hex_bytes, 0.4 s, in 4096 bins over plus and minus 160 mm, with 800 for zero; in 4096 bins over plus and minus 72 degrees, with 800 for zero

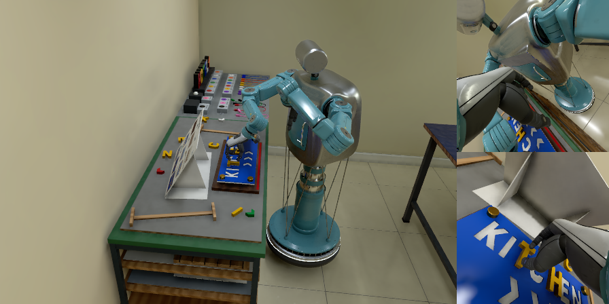R 46 905 1492, 0 100 0, -99 0 11, 14, tips 15 26 124, 15 67 125, 6 43 74. L 297 684 1437, 0 100 0, -39 0 -92, 51, tips 15 -2 125, 15 -92 125, 6 -44 74. Base. Camera 1820, 1 50 86, 100 -2 0

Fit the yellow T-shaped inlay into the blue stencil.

7FB80A86C8008007F1DAB8028028048068178068047FD80C800800800800800800781800800800800800800800800800800800800
